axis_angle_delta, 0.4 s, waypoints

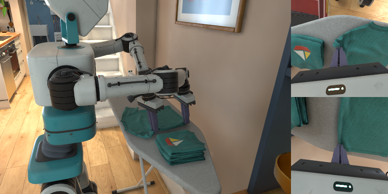R 595 7 906, 21 1 -98, -9 100 -1, 3. L 400 -51 921, 20 0 -98, -34 94 -7, 3. Base. Camera 85 -860 1434, 29 88 -38, 95 -30 2

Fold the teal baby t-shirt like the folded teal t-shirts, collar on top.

right position: 0.0 0.7 1.0; rotation: -0.89 -0.43 -0.14 0.5; gripper: 0.6
left position: -0.1 1.7 2.0; rotation: -0.59 -0.18 -0.79 6.0; gripper: 0.0
base: 0.0 0.0 0.0
